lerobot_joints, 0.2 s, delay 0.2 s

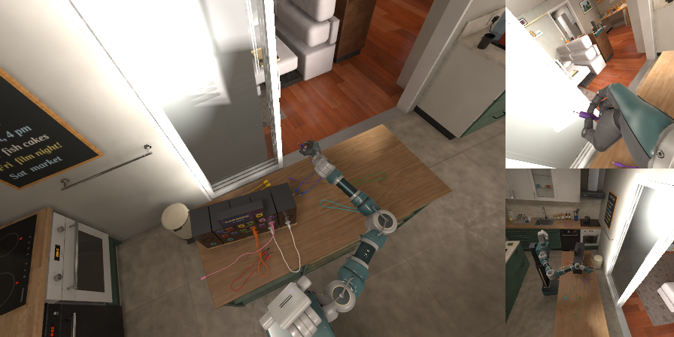R joints 91 66 -82 83 -130 40 -59, 736 -400 1188, 78 47 -41, 48 -87 -8, 1, tips 18 34 106, 20 55 109, 6 45 63, -11 43 56, -22 42 51. Torso joints 711. Base. Camera 91 9 2213, 53 -10 -84, -39 -91 -14
{"j1.pos": 90.9, "j2.pos": 66.1, "j3.pos": -82.0, "j4.pos": 82.6, "j5.pos": -130.1, "j6.pos": 39.9, "j7.pos": -59.4, "grip.pos": 1, "thumb_x.pos": 17.5, "thumb_y.pos": 34.3, "thumb_z.pos": 106.3, "index_x.pos": 19.6, "index_y.pos": 55.3, "index_z.pos": 108.8, "middle_x.pos": 6.3, "middle_y.pos": 45.4, "middle_z.pos": 62.5, "ring_x.pos": -10.5, "ring_y.pos": 42.7, "ring_z.pos": 55.8, "little_x.pos": -22.1, "little_y.pos": 41.6, "little_z.pos": 51.0, "t1.pos": 711.4, "forward.pos": 0.0, "left.pos": 0.0, "turn_left.pos": 0.0}

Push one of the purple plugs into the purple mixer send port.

{"j1.pos": 96.5, "j2.pos": 66.9, "j3.pos": -77.4, "j4.pos": 80.2, "j5.pos": -117.8, "j6.pos": 35.0, "j7.pos": -69.1, "grip.pos": 0, "thumb_x.pos": 18.4, "thumb_y.pos": 41.3, "thumb_z.pos": 102.4, "index_x.pos": 20.2, "index_y.pos": 46.8, "index_z.pos": 103.4, "middle_x.pos": 6.3, "middle_y.pos": 45.5, "middle_z.pos": 62.5, "ring_x.pos": -9.9, "ring_y.pos": 42.7, "ring_z.pos": 56.2, "little_x.pos": -21.3, "little_y.pos": 40.8, "little_z.pos": 51.8, "t1.pos": 709.2, "forward.pos": 0.0, "left.pos": 0.1, "turn_left.pos": 0.0}
